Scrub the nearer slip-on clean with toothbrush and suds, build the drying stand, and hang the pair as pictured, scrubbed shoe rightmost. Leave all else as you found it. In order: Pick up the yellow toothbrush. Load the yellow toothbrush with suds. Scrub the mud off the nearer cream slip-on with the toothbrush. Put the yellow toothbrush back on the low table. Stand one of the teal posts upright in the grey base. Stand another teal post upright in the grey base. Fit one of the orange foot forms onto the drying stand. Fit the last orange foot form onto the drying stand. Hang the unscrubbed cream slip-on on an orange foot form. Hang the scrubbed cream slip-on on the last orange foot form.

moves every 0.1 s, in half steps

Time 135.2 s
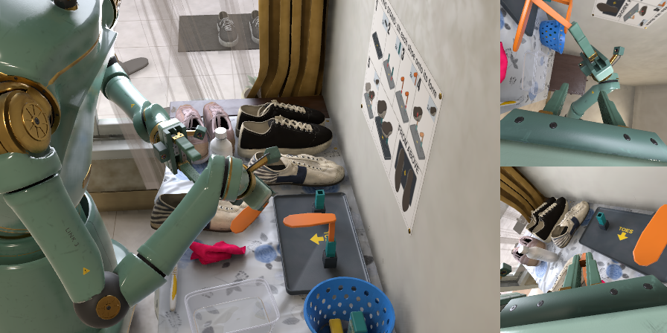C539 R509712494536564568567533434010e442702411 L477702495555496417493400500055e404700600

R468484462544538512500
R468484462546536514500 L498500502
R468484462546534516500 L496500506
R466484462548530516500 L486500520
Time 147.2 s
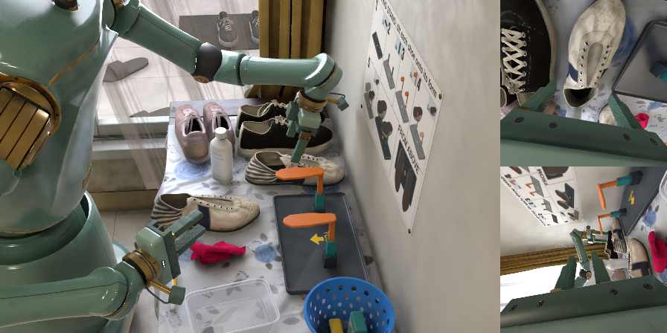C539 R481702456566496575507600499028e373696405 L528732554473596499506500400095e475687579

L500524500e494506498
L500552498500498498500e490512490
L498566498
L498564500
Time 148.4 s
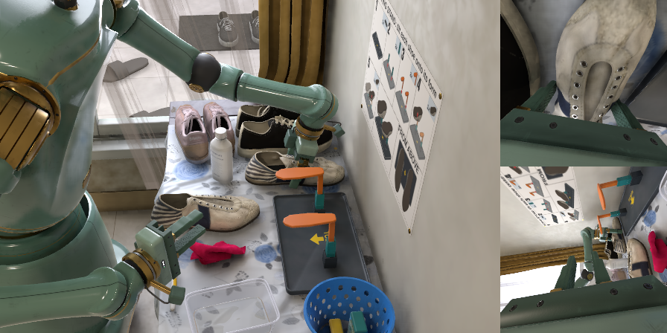C539 R481702456566496575507600499028e373695405 L528753554474597499506500400095e473691573

L500498500500500500460
L500498500500500500460
L500498500500500500490
L500498500498500500490
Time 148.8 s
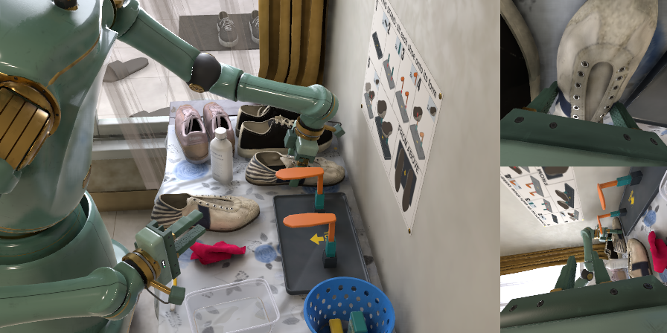C539 R481702456566496575507600499028e373695405 L528753554474597499506500400084e473690573

L500498500498500498490
hold
L498500500500500500500
hold
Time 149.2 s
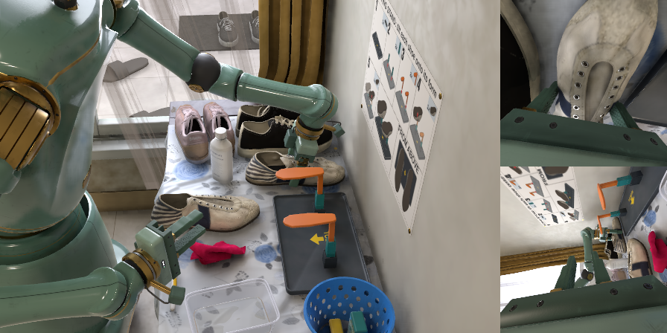C539 R481702456566496575507600499028e373695405 L528753554475597498506500400084e473691573

hold
hold
L490472484
L482444468
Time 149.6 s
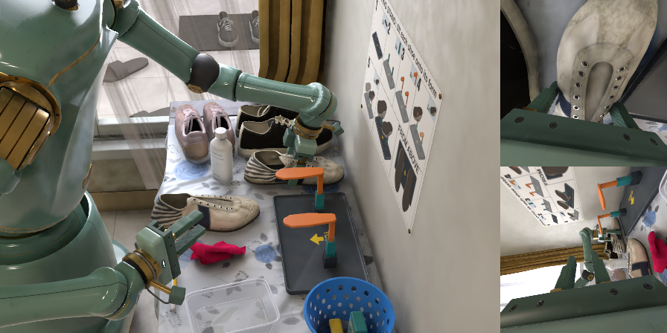C539 R481702456566496575507600499028e373695405 L527749552475597498506500400084e472691574

L478424460
L478416460e512478530
L482406466e532446556
L486398478e544422564
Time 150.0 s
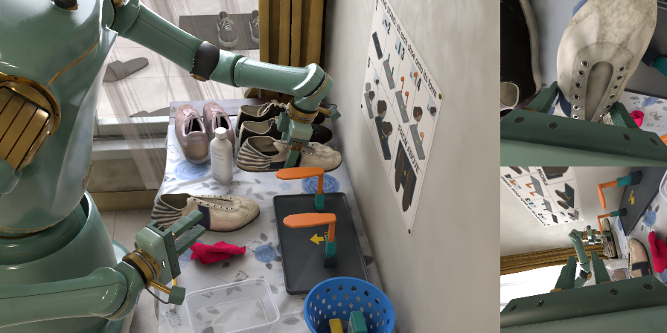C539 R481702456566496575507600499028e373695405 L524734545476597499506500400084e474687580

L488396484e544414556
L490402486e540418542
L492424488
L496450492
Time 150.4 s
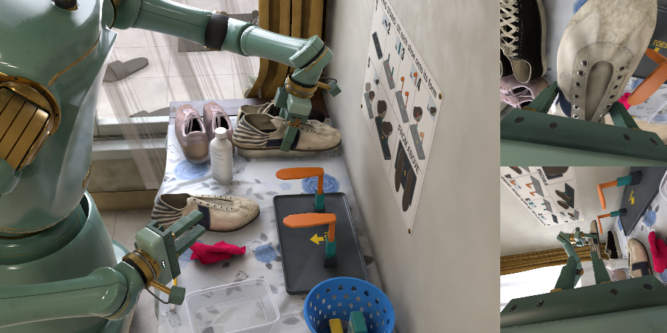C539 R481702456566496575507600499028e373696405 L521715541475597498506500400084e482671590

L498472498
hold
hold
hold
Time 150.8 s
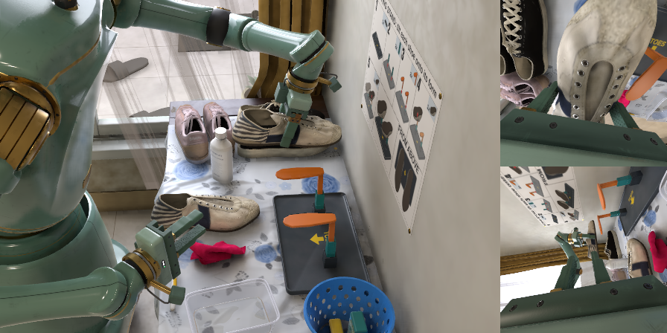C539 R481702456566496575507600499028e373695405 L521711541474597498506500400084e483669590

L500484498
L500472498
L500472500e510470508
L500480502e508474508
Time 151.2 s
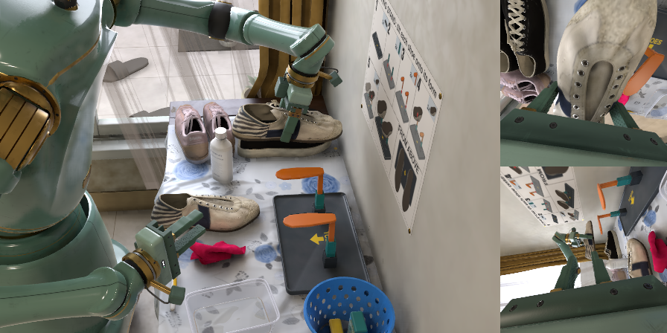C539 R481702456566496575507600499028e373695405 L521708541474597498506500400084e484665591

L500488502
hold
hold
hold
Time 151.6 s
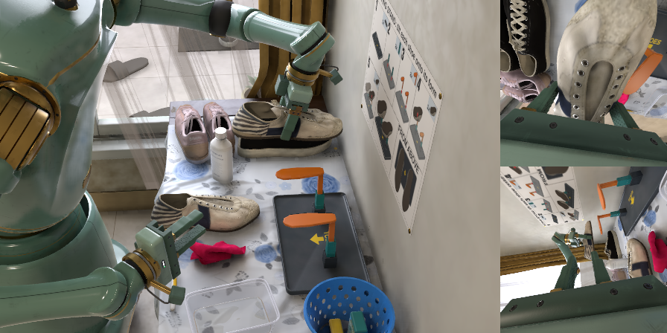C539 R481702456566496575507600499028e373695405 L521706541474597498506500400084e484664592

B495495508
B487486522
B479476538
B473468551
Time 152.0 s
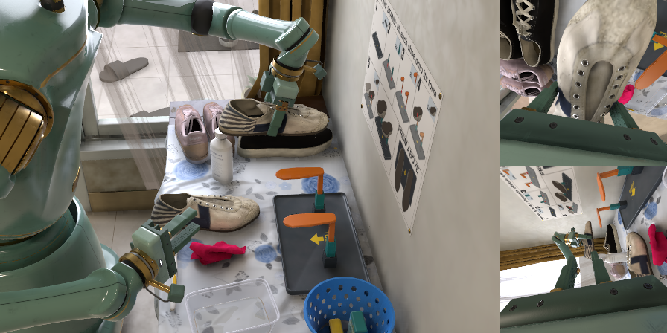C539 R478702458562496579507600500028e373695400 L513706545475597496512500401084e473663593

B468463559
B466461563
R498498498 B466461562
B469464557
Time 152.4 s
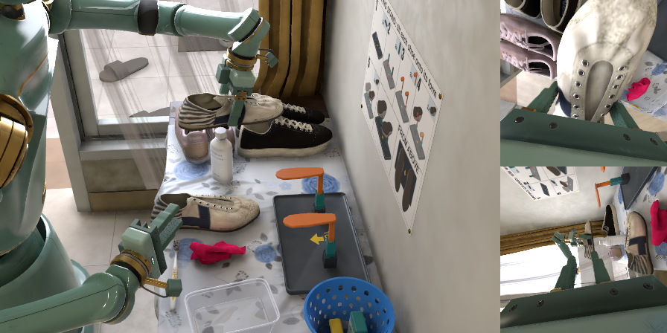C539 R468702461545496589507600501028e377695386 L485706554476597491532500405084e440664594

B474470547
B480479534
B489489519
hold
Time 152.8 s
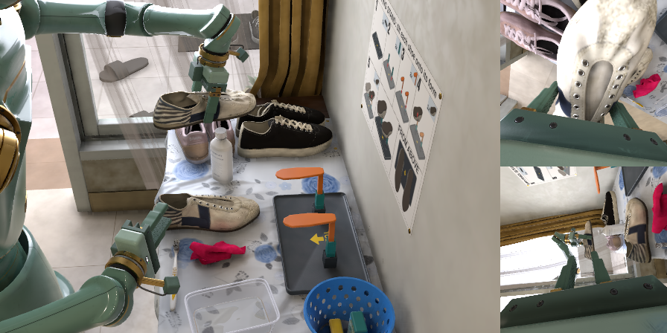C539 R464702462537496593507600502028e380695377 L473706556477597489540500408084e421664591

hold
hold
hold
hold
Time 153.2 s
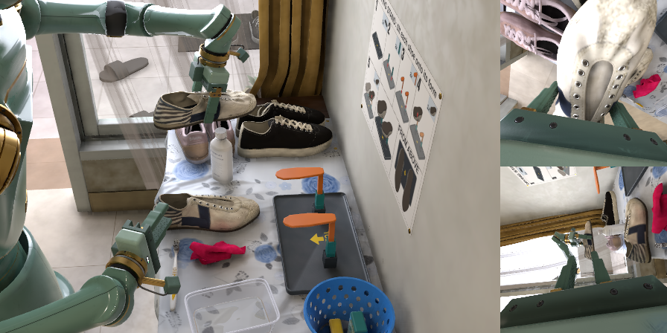C539 R464702462537496593507600502028e380695377 L473706556477597489540500408084e421664591

R498498502502498502540 L498496496496500500500
R494492512508486512540 L486488472480494502500
R490486524514472526540 L472480446464488502500
R488484532516462534540 L464474430452484502500
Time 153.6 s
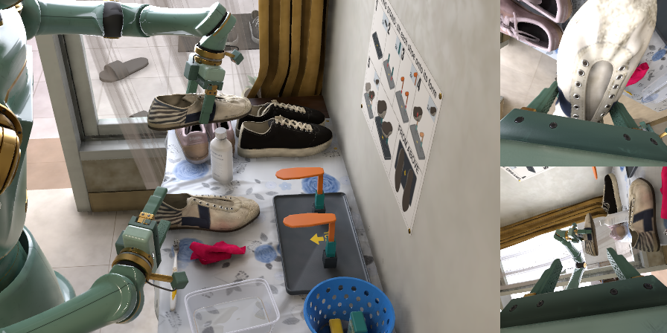C539 R463700466524492597493599509097e386696375 L469704548477593471545484412084e418665593

R488482534516458536527 L463470424446484504500
R488482534514456538500 L461468422444484506500e456548504
R486482532512456538500 L461466422444484506500
R486482530510454536500 L463464424442484506500
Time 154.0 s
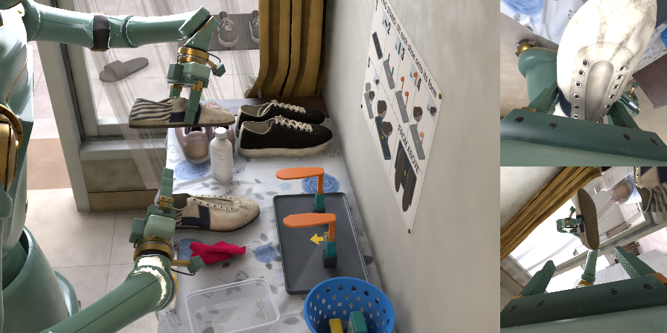C539 R460697473499485599466593513110e406696372 L462698533479576438554457428084e409675594

R488482530506454536500e582508523 L462464426442484506500
R490482530502454536500e572514536 L462464426444484506500
R488482530498454534500e564518546 L462462426444484506500
R488482528496454532500e564516548 L462462428444484506500
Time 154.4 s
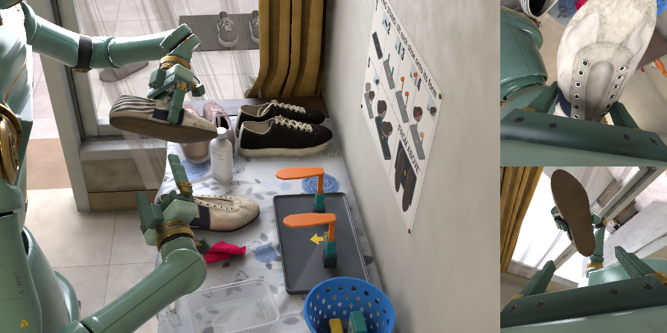C539 R457692481466477591438578497110e422699379 L454690515487539409564433462084e397687590

R490484526496458530500e558512550 L462460432442486506500
R494488520496468522500e542508540 L464460434442486506500
R494490512496478514500e526506530 L464462434444486508500e432566426
R496494506498488506500e512504518 L464464436448488506500e435560416
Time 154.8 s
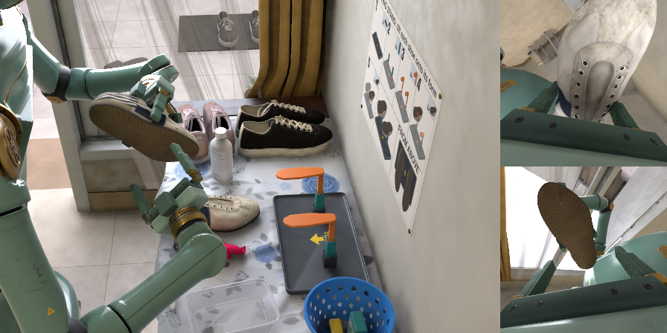C539 R456690485451473583429568480110e431701387 L446682501496498400570428499084e383701578

L468466444452490506500e439550416
R500498500500500500500 L476472458462492504500
R500500500 L484482474474494502500
L490490488
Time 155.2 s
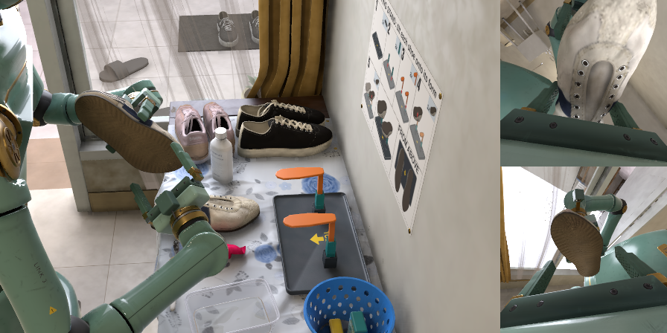C539 R456690485450473582429568479110e432701388 L442677493502473404571432520084e372709563

L496496496496500500500
hold
hold
hold
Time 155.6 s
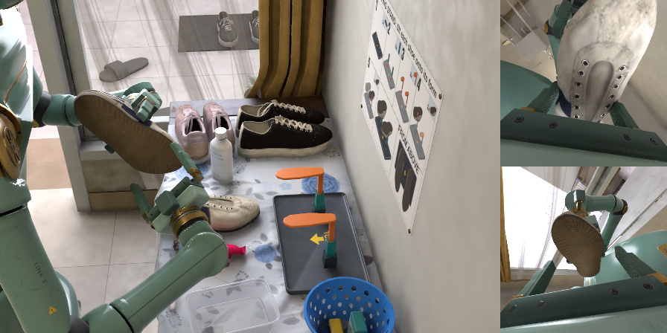C539 R456690485450473582429568479110e432701388 L441677493502473404571432521084e372709562

hold
L496500498
R498500500
hold
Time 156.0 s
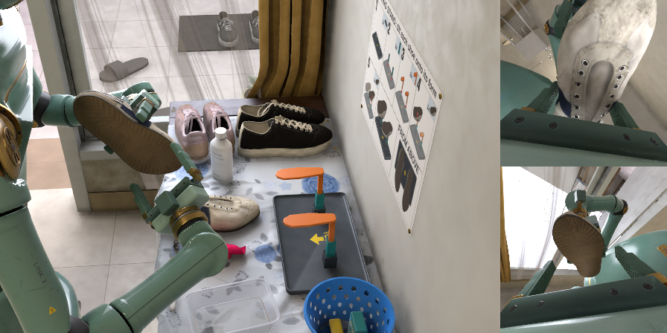C539 R456690485450473582429568479110e432701388 L441677493502473404571432521084e372709562

hold
hold
R492494512
R484490526498502500500
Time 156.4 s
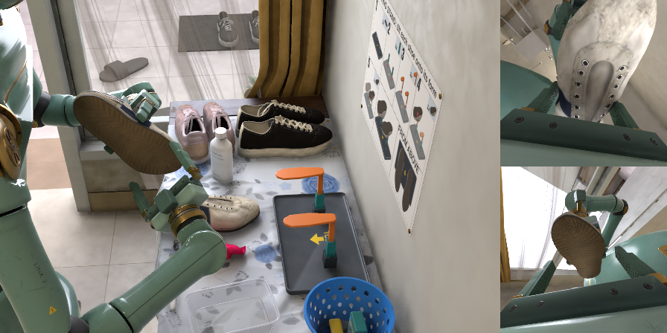C539 R455689487450473583429568479110e432702389 L441677493502473404571432521084e372709562

R480488534
R480488536
R480488536
R480490532498502500500
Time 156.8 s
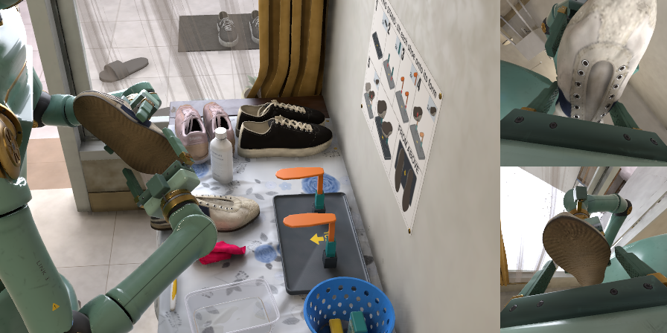C539 R451687495451474583429567479110e431704393 L441677493502473404571432521084e372709562

R484492524
R490494516
R496496508
hold
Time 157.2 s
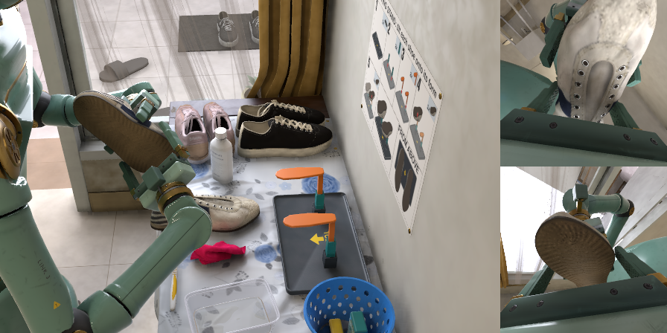C539 R449686498452474584429567479110e430705394 L441677493502473404571432521084e372709562

hold
R498500500500500500460
R498500500500500500460
R500500500500500500460
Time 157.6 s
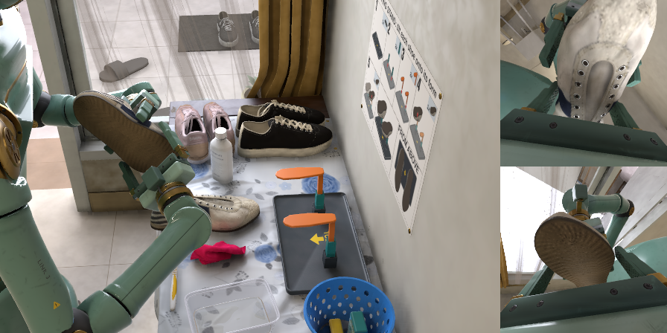C539 R449686498452474584429567479110e430705394 L441677493502473404571432521084e372709562

hold
hold
R498498500500500500490
R498498500500500500490
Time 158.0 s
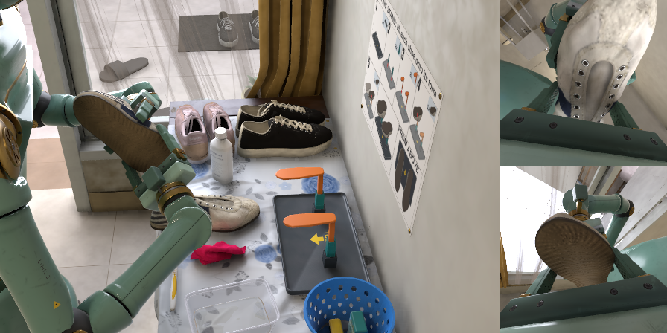C539 R449686498452474584429567479094e430705395 L441677493502473404571432521084e372709562

R498498500500500500490
hold
hold
L498498500500500500520
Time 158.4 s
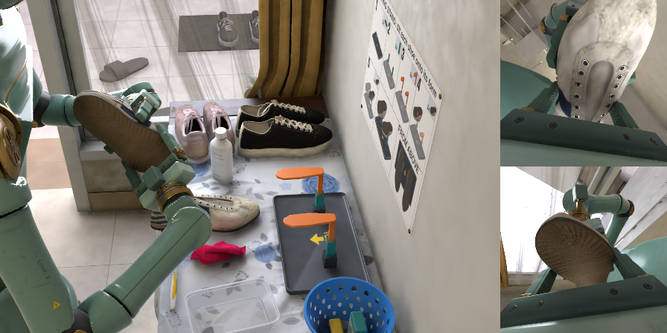C539 R449686498452475584429567479094e430705394 L441677493502473404571432521085e372709562

hold
hold
L500500500
hold
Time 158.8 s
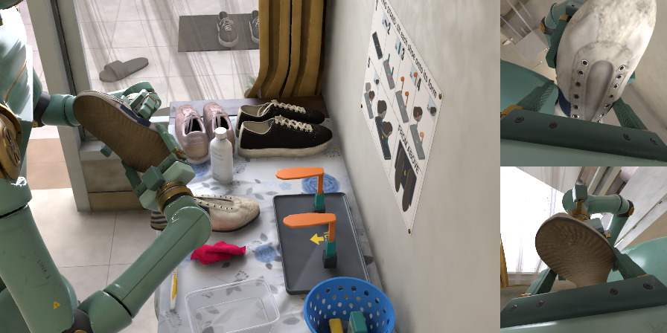C539 R449686498452475584429567479094e430705394 L441677493502473404571432521104e371709562

hold
L498504520
L498516556
L497526586502500500500
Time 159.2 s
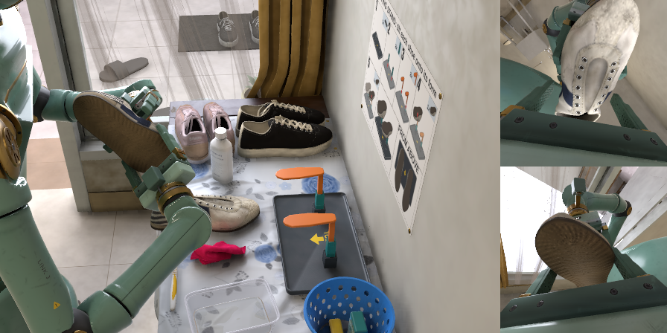C539 R449686498452475584429567479094e430705394 L441680501502473404571432520104e370708566

L497526596506502498500e488474558
R500498500502504494500 L501524586516504496500
R502496502502508486500 L506522570530508492500
R506496506506514476500 L510520556542512488500
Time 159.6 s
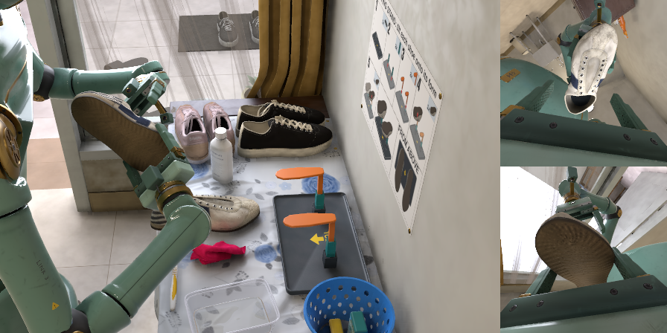C539 R449686498453477585432571482094e430705394 L441685517499485401569428510104e371701579

R508494508508522464500 L514516548550514484500
R510494510510526454500 L514516544556516482500
R510492510510528450500 L514516544558518484500e556444550
R512494510508526448500e468512512 L514514544556520484500e558446542
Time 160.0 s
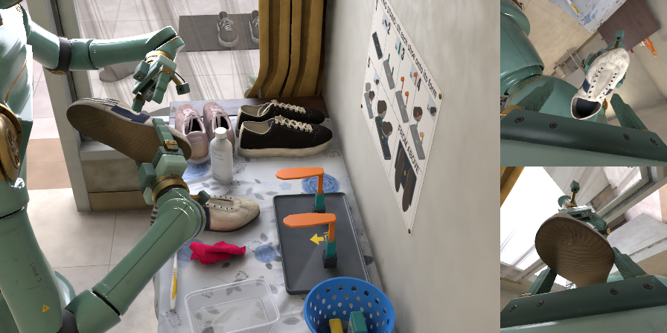C539 R452685500465486593461592499094e425706395 L445689528486530406558425468104e382690592

R512494508506526448500 L516514546556520484500e558444536
R512496508504524448500 L516514548556522484500e556442532
R512496510504522446500 L516512550556522486500e556442526
R512498510502520444500 L516512550556524486500e554444518
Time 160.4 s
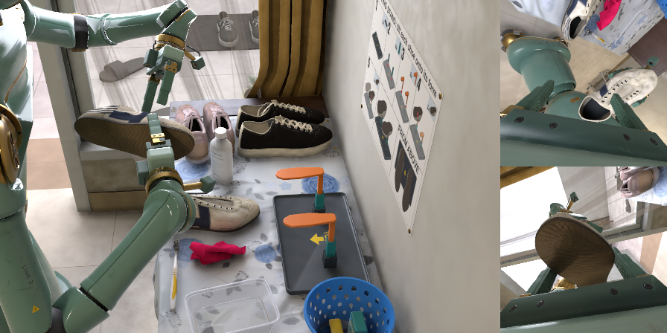C539 R455685502476495597496600505094e420709398 L448691537479563425544438435104e394678599

R512498508498520444500 L516510552554524488500e552444512
R512498506496520446500 L516508552554526490500e550444508
R512498508496518446500 L516508554556526490500e548438508
R512500508494514444500 L518506552554526490500e544430510
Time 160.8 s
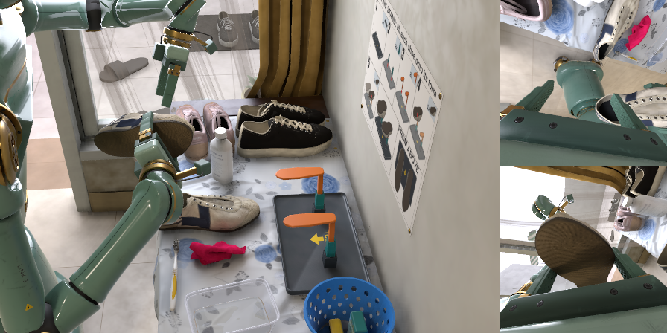C539 R458685504491505600537593499094e415710402 L452694549474588461525467409104e404665601

R512500508490514444500 L518502552550526492500e540428508
R512500506488512444500 L514502544542522494500e534438502
R512502506488512444500 L510500532532516496500e522454500
R512502506486510444500 L506498518518510498500e514472500
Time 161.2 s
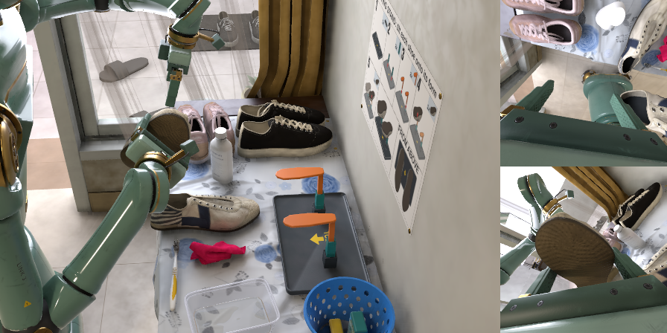C539 R461686505507516599575564484094e412712405 L455694558474597497508499400104e411652602

R512504506482508446500 L502498506e506488500
R512504506480508446500 L500500500502500500500
R512504504480506446500
R512506504478504446500
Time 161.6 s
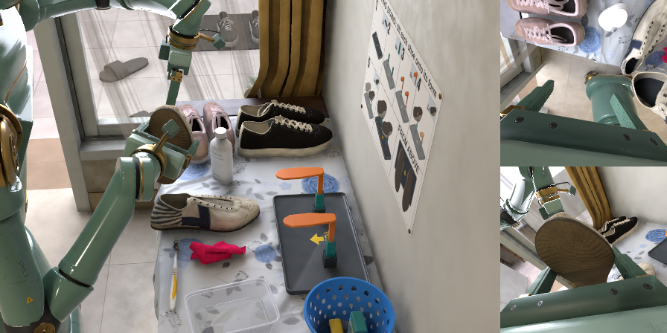C539 R464687507521525594593525473094e412712408 L455695559474597498508500400104e412651602

R514506504476504446500
R512506506474502448500 L498498500
R512508504472502450500e506500514
R512510504468500450500e506500514
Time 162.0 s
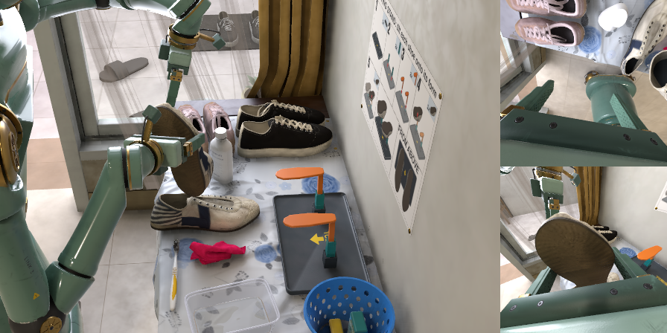C539 R467689508533533589594486470094e413713410 L455694559474597498508500400104e412651602

R512508502468500452500e512500512
R512510502466498452500e518500510
R512512502464496454500
R512510504462496456500
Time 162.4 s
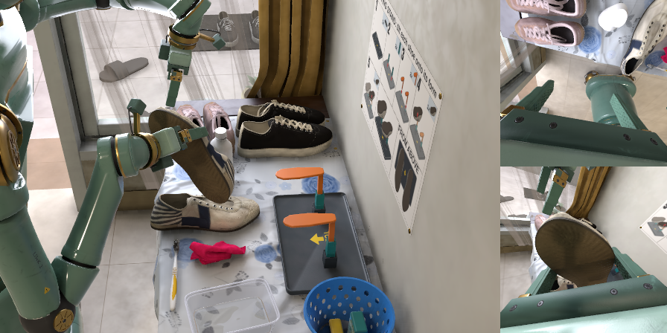C539 R469692509545540579582447480094e417713413 L455695559474597498508500400104e412651602

R512512502460496456500
R512512502460494458500
R512514502458492460500
R512514502456492462500
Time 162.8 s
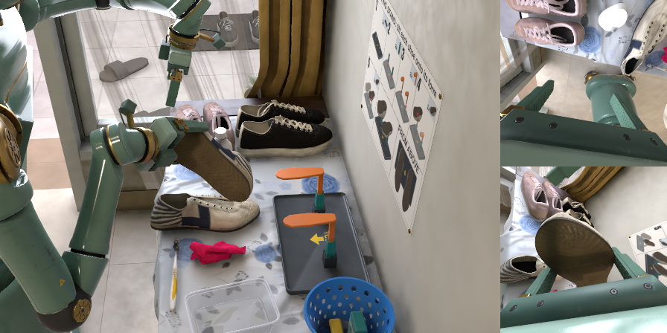C539 R472695509558548566558419508094e423711415 L455694559474597498508500400104e412651602

R510514502454492464500
R510514502454492466500
R510516502452490468500
R510516500450490468500
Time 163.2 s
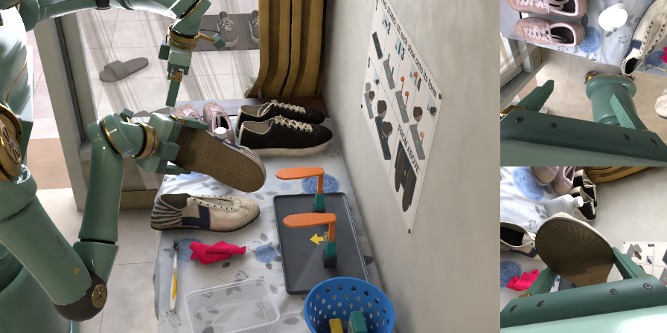C539 R475699510567553552535416541094e430710420 L455694559474597498508500400104e412651602

R512516500450488470500
R512516502448488474500
R510518502448488476500
R508518502446488478500
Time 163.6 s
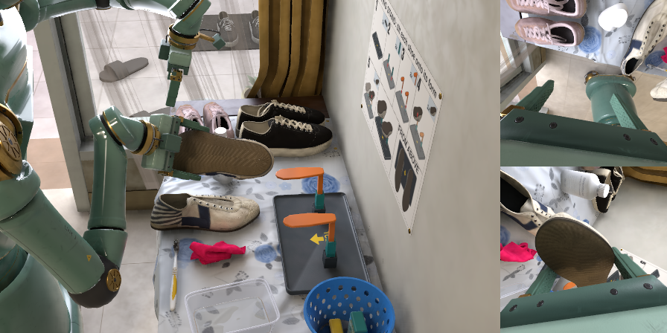C539 R477703510574557537514434574094e435708425 L455694559474597498508500400104e412651602

R510518500446488480500
R510520500446488482500
R508520500444488484500
R510520502446488486500
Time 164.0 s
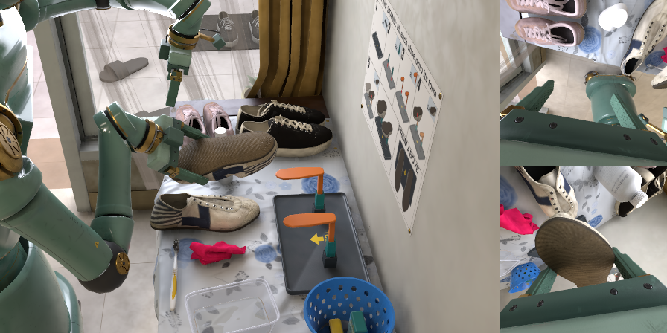C539 R479707511578558522501464593094e438706432 L455694559474597498508500400104e412651602

R510522502448488490500e518486526
R514526500456490492500e520486518
R520528500468492494500
R520528500482496496500
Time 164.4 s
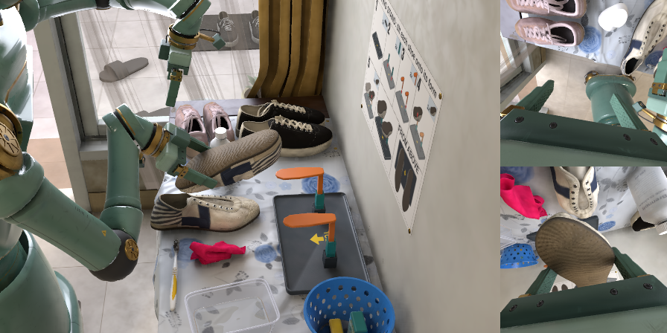C539 R483714511581558508492498600094e441703436 L455694559474597498508500400104e412651602

R518520500494498498500
R510512500
R504504500
hold
